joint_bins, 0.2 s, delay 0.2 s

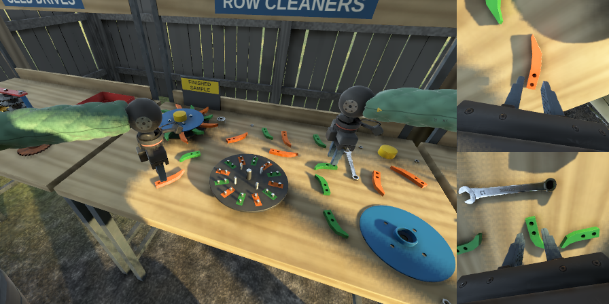R joints 101 39 -108 103 -84 77 -39, 776 -143 47, 0 0 -100, -98 -18 0, 32. L joints 80 80 -84 135 86 -88 13, 523 381 46, 0 0 -100, -67 -74 0, 32. Torso joints 594. Base. Camera 143 30 514, 74 24 -63, 31 -95 0

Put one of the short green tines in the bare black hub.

125 128 127 128 125 126 130 74 128 128 128 128 128 128 128 74 128 128 128 128
